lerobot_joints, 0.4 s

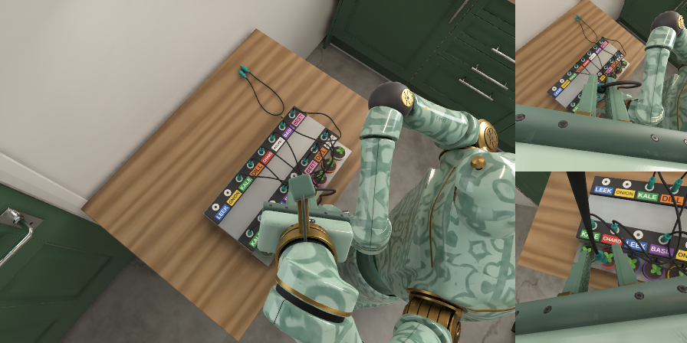R joints 132 -10 -93 99 -136 103 69, 451 147 196, 66 11 -75, 18 -98 1, 31. L joints 155 32 -92 53 -78 123 -72, 490 165 541, 17 -69 -70, -97 -26 1, 12. Torso joints 225. Base. Camera 522 321 1030, 8 -32 -95, -92 -38 5
{"right_j1.pos": 132.3, "right_j2.pos": -10.3, "right_j3.pos": -92.9, "right_j4.pos": 99.1, "right_j5.pos": -136.3, "right_j6.pos": 102.8, "right_j7.pos": 69.4, "right_grip.pos": 28, "left_j1.pos": 155.0, "left_j2.pos": 32.1, "left_j3.pos": -91.6, "left_j4.pos": 52.7, "left_j5.pos": -77.6, "left_j6.pos": 123.4, "left_j7.pos": -71.9, "left_grip.pos": 11, "t1.pos": 224.9, "forward.pos": 0.0, "left.pos": 0.0, "turn_left.pos": 0.0}

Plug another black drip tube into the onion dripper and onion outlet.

{"right_j1.pos": 132.2, "right_j2.pos": -10.0, "right_j3.pos": -92.9, "right_j4.pos": 99.8, "right_j5.pos": -136.7, "right_j6.pos": 102.7, "right_j7.pos": 70.1, "right_grip.pos": 1, "left_j1.pos": 155.0, "left_j2.pos": 32.0, "left_j3.pos": -91.6, "left_j4.pos": 52.7, "left_j5.pos": -77.6, "left_j6.pos": 123.4, "left_j7.pos": -71.9, "left_grip.pos": 0, "t1.pos": 224.9, "forward.pos": 0.0, "left.pos": -0.1, "turn_left.pos": 0.0}
